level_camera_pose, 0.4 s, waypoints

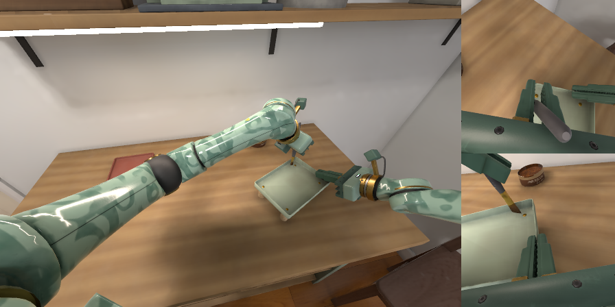R 294 433 366, -53 47 71, 81 1 59, 2. L 218 366 421, 54 74 39, 59 -1 -81, 11. Base. Head 19 43. Camera 497, 0 68 73, 100 0 0
R573608341447547571581501559002 L555591355554574539559499419011 B500500500 E500500

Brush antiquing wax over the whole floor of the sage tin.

R573609341447547571581502559000 L569592335554574540559501419000
